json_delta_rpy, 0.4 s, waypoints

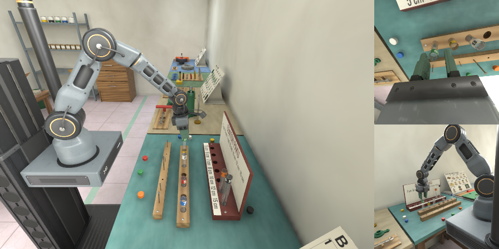R 511 125 926, 18 -1 -98, -2 -100 1, 34. Base. Camera 496 -596 1388, 3 87 -50, 100 -2 2

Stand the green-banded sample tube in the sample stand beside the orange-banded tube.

{"arm": {"position": {"x": -4.6, "y": 7.4, "z": -31.0}, "rotation": {"roll": 0.2, "pitch": 0.2, "yaw": 0.1}}}
